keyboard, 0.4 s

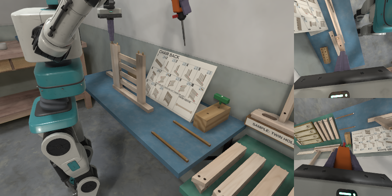R 118 43 666, 43 90 4, -26 8 96, 42. L -212 235 1158, 0 100 0, -89 0 -46, 0. Base. Camera 563, 0 49 87, 100 -1 0

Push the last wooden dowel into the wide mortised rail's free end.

R> x10 L> a1 f12 s1
